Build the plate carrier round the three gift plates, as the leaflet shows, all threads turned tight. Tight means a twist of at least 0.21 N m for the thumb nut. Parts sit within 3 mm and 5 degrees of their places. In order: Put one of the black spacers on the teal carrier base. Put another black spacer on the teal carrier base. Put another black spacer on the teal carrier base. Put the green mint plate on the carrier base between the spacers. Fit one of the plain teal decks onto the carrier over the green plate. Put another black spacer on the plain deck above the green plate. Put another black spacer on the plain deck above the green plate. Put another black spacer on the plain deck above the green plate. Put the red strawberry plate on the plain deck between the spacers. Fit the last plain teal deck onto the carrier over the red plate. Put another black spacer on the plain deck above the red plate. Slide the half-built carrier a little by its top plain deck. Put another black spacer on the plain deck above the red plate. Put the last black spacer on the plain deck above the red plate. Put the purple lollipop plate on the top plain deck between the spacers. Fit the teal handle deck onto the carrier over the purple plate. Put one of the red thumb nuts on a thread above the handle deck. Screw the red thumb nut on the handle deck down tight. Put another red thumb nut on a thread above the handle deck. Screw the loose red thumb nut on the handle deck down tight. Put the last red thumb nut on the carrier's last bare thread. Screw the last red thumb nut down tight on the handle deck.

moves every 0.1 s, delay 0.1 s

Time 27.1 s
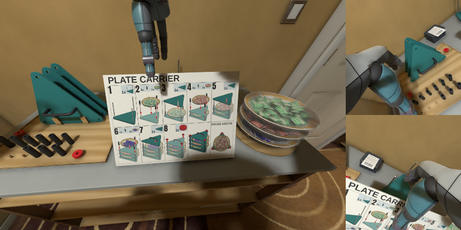C541 R488518332500600500505500600119t521486652i530630654m506630655e601479301 L359519309500600501494501400119t521514652i530370654m506370654e327542205 E503541

hold
R500499500 L500499500
R500495499e499504504 L500495500e500498503
R500490499e497506507 L500490499e500496504
R500487500e497502507 L500486499e500491503
R500483500e497497505 L500483500e500487503
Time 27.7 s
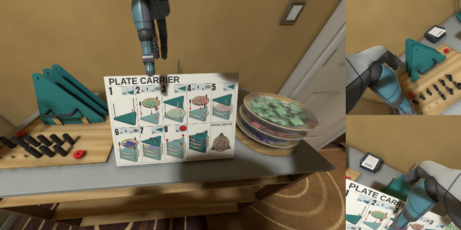C541 R488517333500600500505500600119t521486652i530630654m506630655e601482303 L359518309500600501494501400119t521514652i530370654m506370654e327542207 E503541

R500479499e496493503 L500479500e500483503
R500477499e496492503 L500477499500500500500e500482505
R500474500e496490503 L500474500e500480505
R500476501501500500500e496487501 L500475500e500479503
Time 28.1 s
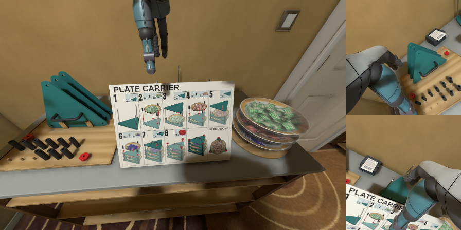C541 R488516334500600500505500600119t521486652i530630654m506630655e599488307 L359518311500600501494501400119t521514652i530370654m506370654e327544211 E503541

R500478500e497486501 L500478500e500479501
R500478500e497486500 L500479500e500480500
R500478500e497486500 L500479500e500480501
R500481500e498486500 L500480500501500500500e500482501
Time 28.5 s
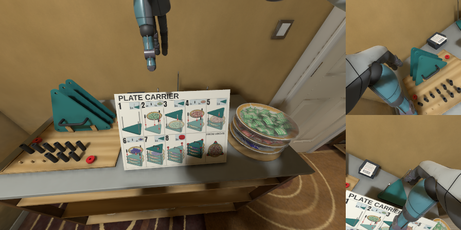C541 R488515337500600501505499600119t521486652i530630654m506630655e598492309 L359517313500600501494501400119t521514652i530370654m506370654e327544214 E503541

R500480500e498484499 L500479500e500481500
R500478500e497484499 L500478500e500479501
R500480499e498486500 L500480500e500481501
R500480500e498484499 L500479500e500480500
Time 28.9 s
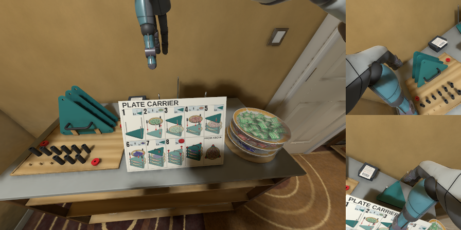C541 R488515339500600501505499600119t521486652i530630654m506630655e598494311 L359517315500600502494502400119t521514652i530370654m506370654e327544217 E503541

R500478500e498482498 L500478499e500478500
R500478500e498483498 L500478499e500479500
R500478499e497484499 L500478499e500479500
R500477499e498482498 L500477500e500478499
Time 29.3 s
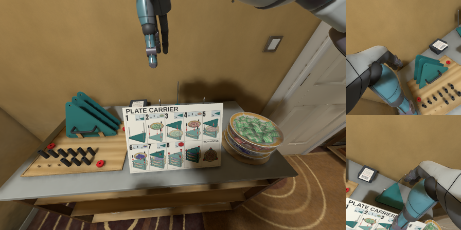C541 R489515341500600501505499600119t521486652i530630654m506630655e597497313 L359517318500600502494502400119t521514652i530370654m506370654e327545219 E503541

R500477499e498480496 L500477500e500477498
R500477500e498480496 L500478499e500477498
R500478500501500500500e498481496 L500478499e500478497
R500477500e499480495 L500477499501500500500e500476496
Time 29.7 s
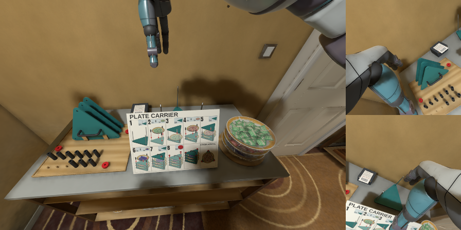C541 R489516345500600500505500600119t521486652i530630654m506630655e596499315 L360518321500600502494502400119t521514652i530370654m506370654e327546223 E503541

R500478499e499481494 L500478500e500477496
R500477499e498480493 L500478500e500475496
R500477500e498480492 L500477500e500473494
R501478500e498481491 L500478499e500473493
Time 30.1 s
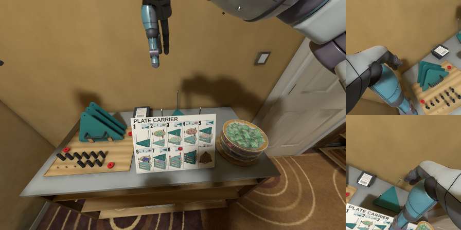C541 R489518350500600501505499600119t521486652i530630654m506630655e596503318 L360520327500600502494502400119t521514652i530370654m506370654e328547227 E503541

R501480500e498483490 L500480499e500474493
R500483500e498485489 L500482500e500474492
R500487501500500500500e498487488 L500486501e499475490
R500493502e498493490 L500492502500500500500e500479491
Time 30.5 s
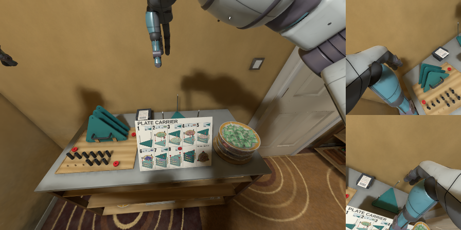C541 R490521359500600501505499600119t521486652i530630654m506630655e596507323 L360523335500600502494502400119t521514652i530370654m506370654e328547232 E503541

R500498503499500500500e497502495 L500497503499500500500
R500503503e496509501 L500501503e500495500
Re497508503 Le501503503
R500499501500500500500 L500499501
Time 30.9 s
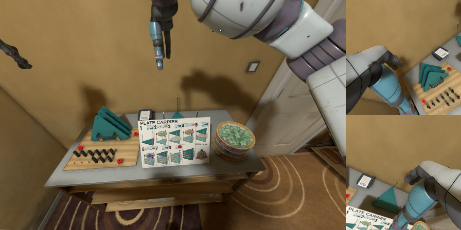C541 R490526367500600500505500600119t521486652i530630654m506630655e595513327 L361527343500600500494500400119t521514652i530370654m506370654e328546236 E503541

hold
hold
hold
B502497499
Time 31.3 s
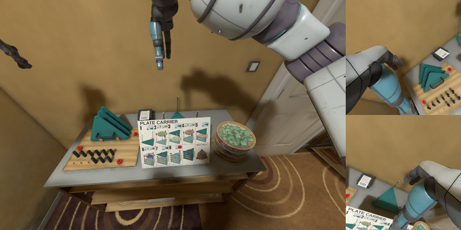C541 R490526366500600499505501600119t521486652i530630654m506630655e595514327 L361527343500600501494501400119t521514652i530370654m506370654e328547236 E503541

B505491496
R501500502 B509484493
B513477489
B517472487
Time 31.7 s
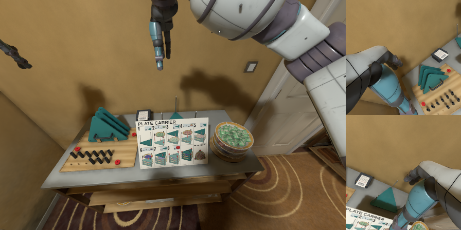C540 R490526366501600500505500600119t521486652i530630654m506630655e596514328 L361528343501600501494501400119t521514652i530370654m506370654e330547236 E503541

B519468486
B519467485
B519467485
B518469486
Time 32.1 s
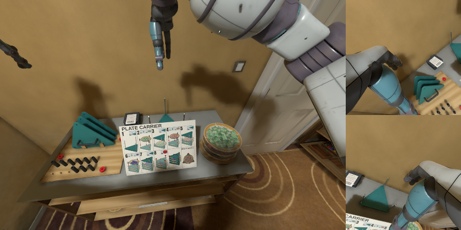C541 R490526366500600499505501600119t521486652i530630654m506630655e594514327 L361527342500600501494501400119t521514652i530370654m506370654e328547236 E503541

L499499498500500500500 B516473488
B513478490
L498500499 B509484492
B505491495
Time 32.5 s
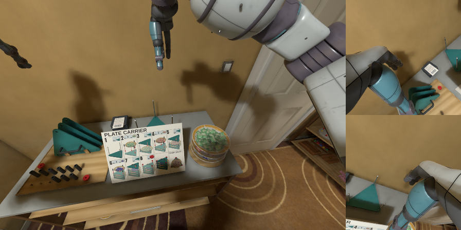C541 R490526366500600499505501600119t521486652i530630654m506630655e594514326 L361527342500600501494501400119t521514652i530370654m506370654e327546235 E503541

hold
hold
hold
hold
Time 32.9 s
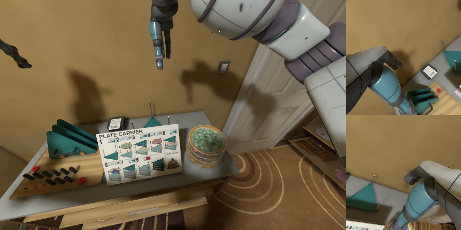C541 R490526366500600500505500600119t521486652i530630654m506630655e595514327 L361527342500600501494501400119t521514652i530370654m506370654e328546236 E503541

hold
hold
hold
hold
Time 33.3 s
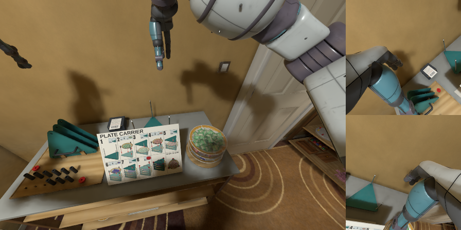C541 R490526366500600500505500600119t521486652i530630654m506630655e595514327 L361527342500600501494501400119t521514652i530370654m506370654e328546236 E503541

hold
hold
E507502
E528507
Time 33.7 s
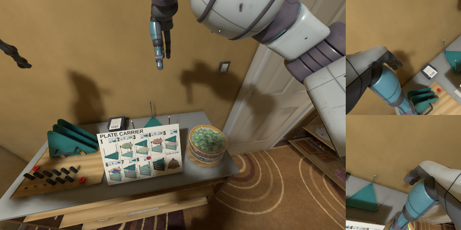C541 R490525366500600500505500600119t521486652i530630654m506630655e595514327 L361527342500600501494501400119t521514652i530370654m506370654e328546236 E503541

E554514
E570519
E565518
E543511
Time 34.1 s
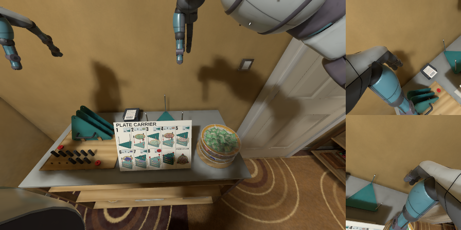C543 R515525367500600500523500597119t521486652i530630654m506630655e611513309 L383526366500600501477501403119t521514652i530370654m506370654e332545267 E513544

R500500500
hold
hold
hold
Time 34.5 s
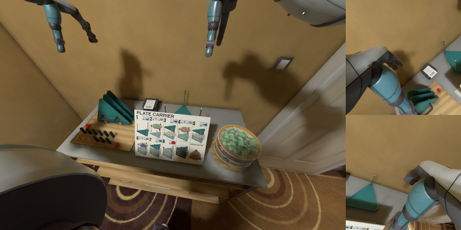C545 R535524364500600500537500593119t521486652i530630654m506630655e622512293 L405525383500600501463501407119t521514652i530370654m506370654e340545292 E522546

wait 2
L500500500
hold
L502501501500500501500
L504501503501500502500
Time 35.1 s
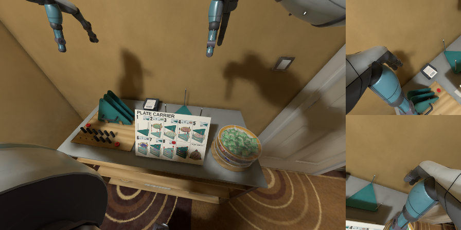C545 R535524364500600500537500593119t521486652i530630654m506630655e622512292 L405525383500600501462501407119t521514652i530370654m506370654e340545292 E522546

L506501504502501502500
L508502505502501502500
L509503506502501503500e502493504
L510503507502501504500
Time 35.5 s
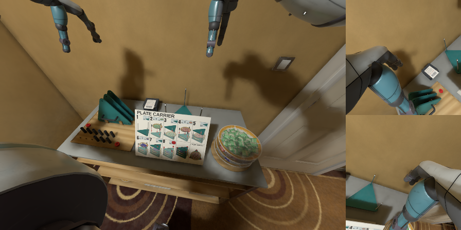C545 R535524364500600500537500593119t521486652i530630654m506630655e622512292 L408526385497600503461501408119t521514652i530370654m506370654e340542293 E522546

L511504508503501505500
L511505507504502505500
L512507507504502505500
L511507508504502506500
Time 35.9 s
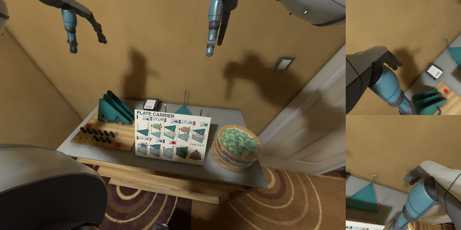C545 R535523363500600500537500593119t521486652i530630654m506630655e622512292 L412528388489599507459502409119t521514652i530370654m506370654e340537293 E522546

L511508508504502507500
L510510508505502507500e500487500
L508511508505502507500e500488498
Re500498498 L506512507505503507500e499482494
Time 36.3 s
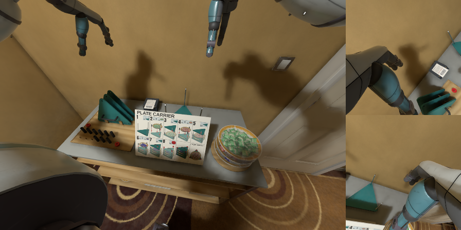C546 R535524364500600500537500593119t521486652i530630654m506630655e622512293 L417532393479597514456503410119t521514652i530370654m506370654e340530294 E522546

L504514505504503508500e498480491
L502516505506503509500e498478489
L498516505507504510500e496474483
L495518503506504510500e496474482
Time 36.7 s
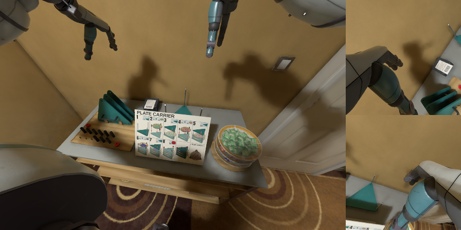C546 R535524363500600499537500593119t521486652i530630654m506630655e622512292 L418537395470593520453503412119t521514652i530370654m506370654e340523291 E522546

L492522500504503509500e496482484
L490522498504503508500
L487521498503503507500
L484521496503503506500e496483478
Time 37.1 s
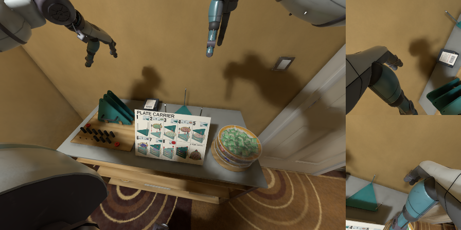C545 R535524363500600500537500593119t521486652i530630654m506630655e622512292 L414546395458586528448502414119t521514652i530370654m506370654e338514284 E522546

L482523493502503506500e495487477
L480524490502502505500e495488475
L479526488501502505500e496489476
L478525487500502504500e496490475
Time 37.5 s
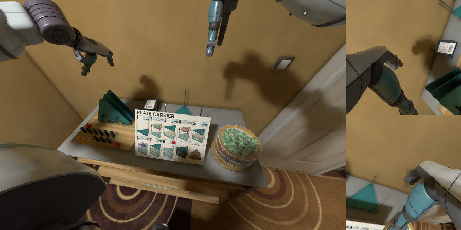C545 R535524364500600499537500593119t521486652i530630654m506630655e622512292 L406556392452582532445500416119t521514652i530370654m506370654e336508274 E522546

L478525485500502503500e495493472
L478527482500502503500e495495471
L479527480499502502500e495496471
L479526479499502501500e496498471
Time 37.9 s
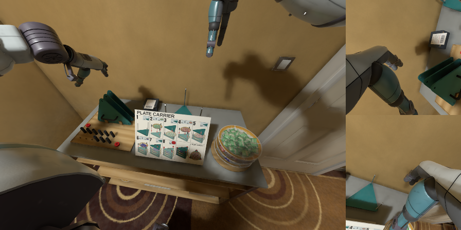C545 R535524363500600499537500593119t521486652i530630654m506630655e622512292 L396567385449579534442498418119t521514652i530370654m506370654e334504262 E522546

L481526478e496500472
L483526477499501499500e497502473
L486525477499501499500e497503473
L488525477498501499500e497504475
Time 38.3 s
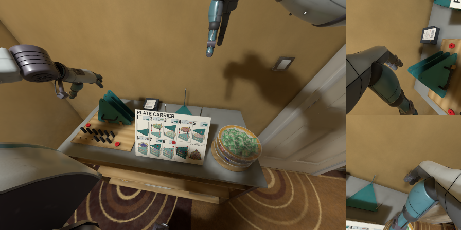C545 R535524364500600500537500593119t521486652i530630654m506630655e622512292 L388579376450579534441497420119t521514652i530370654m506370654e333504250 E522546

L490524478498502498500e498505476
L492522478499501497500e499505477
L493521479499501497500e499505479
L496519480499501497500e499506481
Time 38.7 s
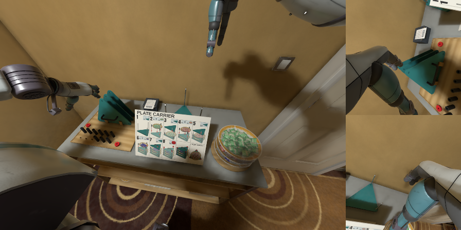C545 R535524364500600500537500593119t521486652i530630654m506630655e622512292 L384589366453581534439498421119t521514652i530370654m506370654e332507239 E522546

L497517482499501498500e500506483
L498515484499501498500e501505486
L500513487499500497500e500504488
L500510489499500497500e500504490
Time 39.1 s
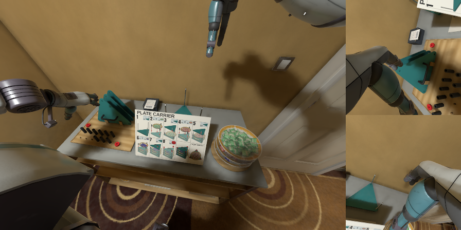C545 R535524364500600500537500593119t521486652i530630654m506630655e622512292 L383596359456583534438499422119t521514652i530370654m506370654e332509232 E522546

L500509491e500504493
L500506493499501499500e500503494
L500504496e500501496
L500502498e500500498
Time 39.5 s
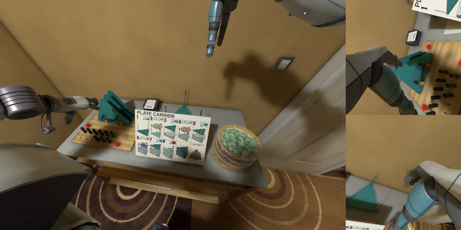C545 R535524364500600500537500593119t521486652i530630654m506630655e622512292 L383600355459585534437500423119t521514652i530370654m506370654e332511228 E522546

hold
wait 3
Lm500501500
Li497500500m500518500
Li494500500m501556481
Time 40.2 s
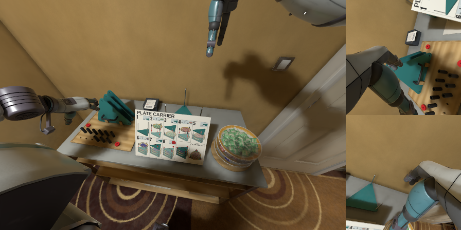C545 R535524364500600500537500593119t521486652i530630654m506630655e622512292 L383600355459585533437500423119t521514652i530370654m506370654e332511227 E522546

Li493500499m502566457
Li495500499m502550443
Lm502521459
hold
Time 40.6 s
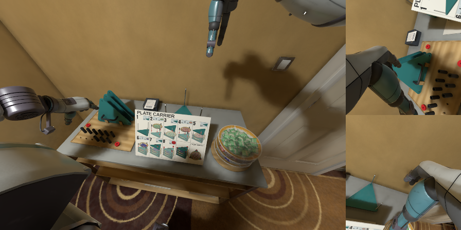C545 R535524364500600500537500593119t521486652i530630654m506630655e622512292 L383600355459585533437500422088t521514652i523371653m507440613e332511227 E522546

Lm500501494
Lm500500498
hold
Rt500501500i500499500m500499500 Lt500499500i499509502
R504504498500502501500t500504501i500496501m500495500e505496495 L502505500t500496501i499512502
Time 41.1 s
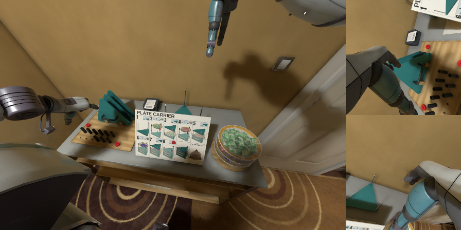C545 R535524364500600500537500593119t521486652i530630654m506630655e622512292 L383600355459585533437500422085t521514652i522371653m508446593e332511227 E522546

R509510496499505502500t500508501i500493501m500492500e512490487 L504512499t500492501i500513501
R518518493499509505500t500510501i500491501m500490500e520484477 L508524499t500490501i500511500
R526524490498513507500t500511500i500490500m500489500e526482468 L510535498t500489500i500510500
R532531488497515508500t500510500i500490500m500489500e528489467 L512544498t500490500i500510500
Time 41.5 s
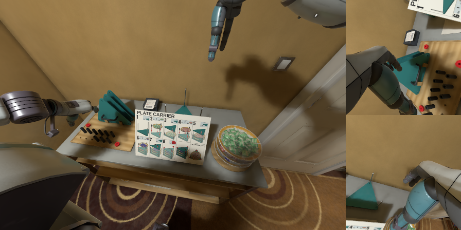C546 R539528362497600499544502590107t522495653i530621655m506622654e627508287 L385606355459585533437500422069t522506653i521386654m508446593e331515229 E522546

R533532487498516508500t500510500i500490500m500489500e527496468 L512548498t500490500i500511500
R533535487498516509500t500510500i500490500m500489500e526511473 L511551498t500490500i500511500
R532533487497516509500t500511500i500489500m500489500e525519475 L510550499t500489500i500511500
R533534487497516508500t500511500i500490500m500489500 L508547498t500489500i501511500
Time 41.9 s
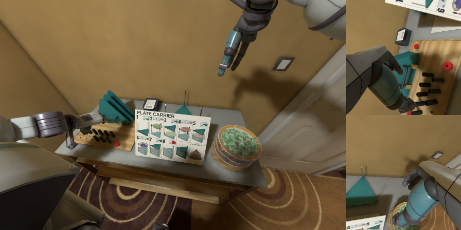C545 R552542356484599498563512577080t522507653i530608655m506608654e639507273 L390626354459585533437500422050t522493653i521400654m508446593e329528238 E522546

R533533487497516508500t500510500i500490500m500489500 L507542498500500499500t500489500i501511500
R533534486497516508500t500509500i500495500m500495500 L506531498t500489500i501511500
R533534486497516508500t500502500i500495500m500495500 L504519499t500490500i500504500
R533534486497517508500t500502500i500496500e519521471 L501509499t499490500i500504500
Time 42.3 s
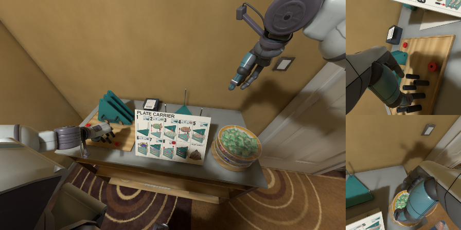C546 R566557350471596499577524559055t522520653i530596655m506595654e649518262 L393644353459585534437500422029t522479653i522414654m508446593e329536247 E522546

R532534486497517508500t500498500i500499500m500499500e517519470 L500503499t500490500
R532534486498516508500t500505499i500496499m500498499e516520469 Lt500497499i501507499m500500499
R532534486498516508500t500501500i500499500m500499500 Lt500501500i500500501m500500501
R532535485497516508500i500499500 Lt500499500i500500501m500500501
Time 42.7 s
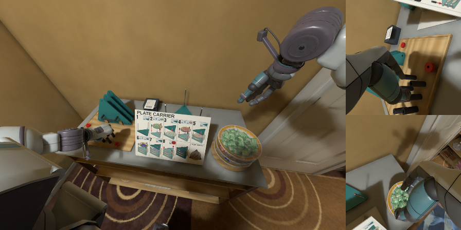C545 R580571345459591505586536537051t522521653i530593655m506593654e657527249 L393647353459585534437500422016t521468653i523418654m508446593e329537248 E522546

R532533485497516508500t500505500i500496500m500498500 Lt500495499i500503499m501500500
R530534485497516508500t500501500i501500500m500501500 Lt501484497i502515496m500500496
R529534484497516508500i500501500m500501500 Lt500498500i500499500m500500499
R528532483498516508500 Lm500500501
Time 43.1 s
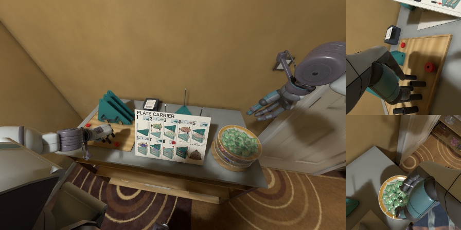C545 R593586338450586512586548514045t522525653i530590655m506591654e662536234 L393646353459585533437500422008t522463652i524424653m509446592e328537248 E522546

R527532482498517508500 Lm500500502
R525532481497517508500 Lt500503501
R524531481497516508500
R522530480498516507500
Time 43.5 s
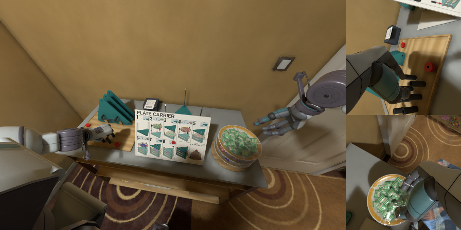C545 R604600331444580523580559490048t522524653i530592655m506592654e665543220 L393646353459585533437500422013t521466653i523418655m509446593e328537248 E522546

R519530478498516507500
R515528476497516508500
R511525475497515508500
R507519480498512506500
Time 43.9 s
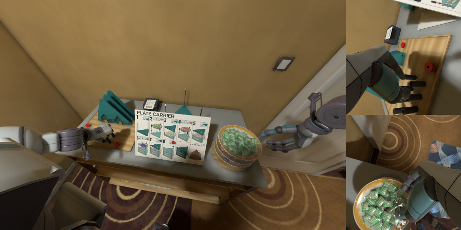C545 R612613322442574534568567470048t522524653i530592655m506592654e666546206 L393646353459585533437500422014t521466653i523418655m509446593e328537248 E522546

R504512487499508504500
R501506493
R500502498500501500500
hold
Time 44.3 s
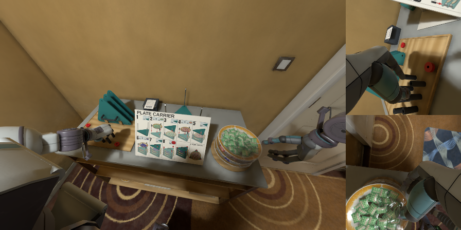C545 R614619316442571540558571460048t522524653i530592655m506593654e666547198 L393646353459585533437500422014t521466653i523418655m509446593e328537248 E522546

R500500500
hold
hold
L501505500
L502511500
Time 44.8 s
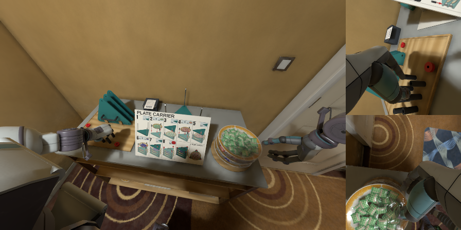C545 R614619316442571540559571460048t522524653i530592655m506593654e666547198 L393646353459585533437500422014t521466653i523418655m509446593e328537248 E522546

L502517500500501500500
L501521500e501500518
L500519500e502498520
L501514500e501498515
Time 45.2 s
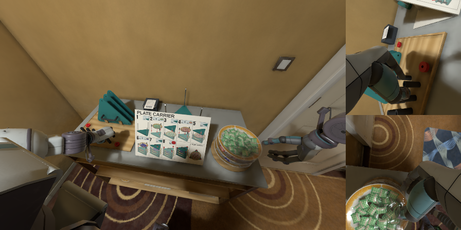C545 R614619316442571540559571460048t522524653i530592655m506593654e666547198 L394653353460585534436500423014t521466653i523418655m509446593e329538254 E522546

L500507499e501499508
hold
L500500499
hold
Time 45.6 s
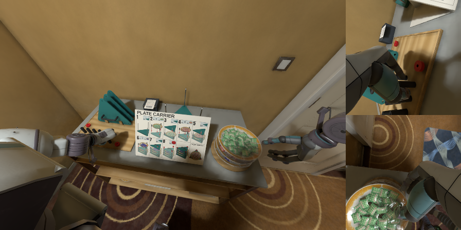C545 R615619316442571540559571460048t522524653i530592655m506593654e666547198 L394657353460585534436500423014t521466653i523418655m509446593e329538258 E522546

hold
hold
Lt500495500i500504500
Lt500494500i500505500
